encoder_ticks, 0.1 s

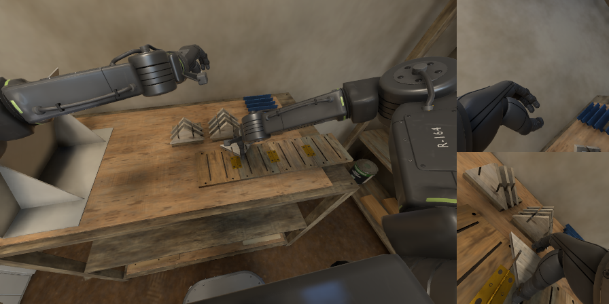R joints 103 37 -125 110 49 -54 91, 541 -138 39, -2 0 -100, 100 2 -2, 81, tips 13 -8 104, 20 87 105, 5 86 105, -8 33 56, -17 33 50. L joints 100 28 -92 101 30 -48 87, 623 -42 294, 49 -39 -78, -78 21 -59, 17, tips 13 -25 104, 20 -54 105, 6 -54 105, -8 -34 56, -18 -33 49. Torso joints 719. Base. Head -11 50. Camera 130 -15 525, 63 -12 -77, -19 -98 0
3220,2473,620,3294,2606,1434,3082,81,13,-8,104,20,87,105,5,86,105,-8,33,56,-17,33,50,3183,2369,997,3201,2390,1504,3038,17,13,-25,104,20,-54,105,6,-54,105,-8,-34,56,-18,-33,49,719,0,0,2048,1923,2617

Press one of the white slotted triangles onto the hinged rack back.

3209,2471,620,3289,2595,1436,3088,80,13,-8,104,20,86,106,5,87,105,-8,34,55,-18,33,50,3183,2369,997,3200,2390,1504,3038,16,13,-25,104,20,-54,105,5,-54,105,-8,-34,56,-18,-33,50,719,0,0,2048,1923,2617
